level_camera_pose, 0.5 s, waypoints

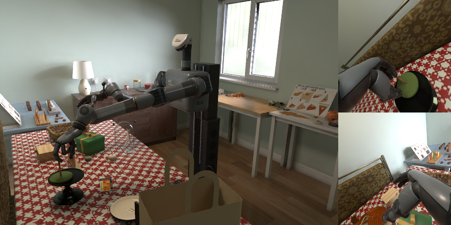R -538 407 1579, -36 58 -73, -89 0 45, 84, tips 17 -4 124, 28 96 125, 6 97 124, -17 97 121. L -468 513 1070, 0 99 -12, 66 9 74, 36, tips 16 -24 124, 26 -76 124, 6 -76 124, -13 -40 67. Base. Camera 715, 0 27 96, 100 -1 0
R366602645464558427411500545084t500500500i500500500m500500500r500500500 L383628517500599488566509574036t500500500i500500500m500500500r500500500 B500500500

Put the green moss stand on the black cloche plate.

R366602645463558427411500545084t500501500i500499500 L383628517500599488566509574032i500504501m500505501
